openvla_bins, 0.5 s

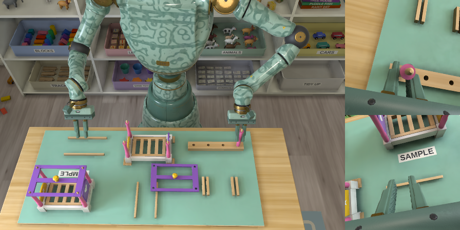R -373 81 1352, 1 95 31, -100 1 3, 23. L 289 99 1401, 0 94 33, -100 -1 3, 13. Base. Camera 1273, -2 -60 -80

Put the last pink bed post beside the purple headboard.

128 128 128 128 128 128 52 120 115 111 128 128 128 0 128 128 128
